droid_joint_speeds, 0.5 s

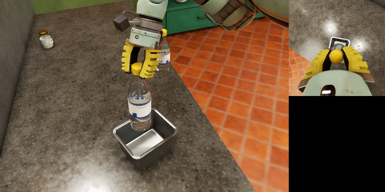R joints -93 12 -36 29 -60 -38 127, 77 399 1102, -32 36 -87, 75 66 0, 24. Torso joints 731. Camera -350 483 1420, 71 -16 -68, -27 -96 -5

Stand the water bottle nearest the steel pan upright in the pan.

[-0.11, 0.01, 0.13, 0.02, 0.21, -0.04, 0.06, 0.98, 0.000]
